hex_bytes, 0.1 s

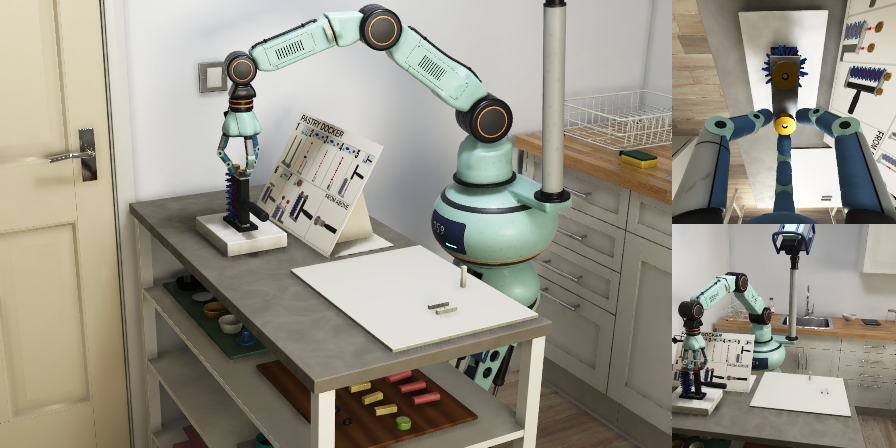R -223 665 2276, 0 100 0, 100 0 -5, 31, tips 0 -23 146, 20 12 146, -20 12 146. Base. Camera 1717, 0 33 94, 100 -1 0

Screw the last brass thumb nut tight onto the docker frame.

800800800800800800C8E800800800800800800800800800800800800
